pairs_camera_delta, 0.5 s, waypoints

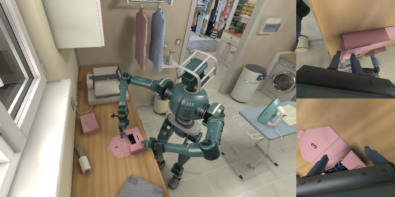R -193 263 1220, -3 86 51, 10 -50 86, 110. L -25 328 1153, -56 10 83, -83 -18 -54, 30. Base. Camera 1920, 7 -78 -62

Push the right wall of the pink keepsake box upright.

R: position x=+9 y=+21 z=-23 rotation rx=+0.1 ry=-0.8 rz=-0.6 | L: position x=+0 y=+6 z=+4 rotation rx=-0.4 ry=+0.5 rz=-0.8 grip=-1
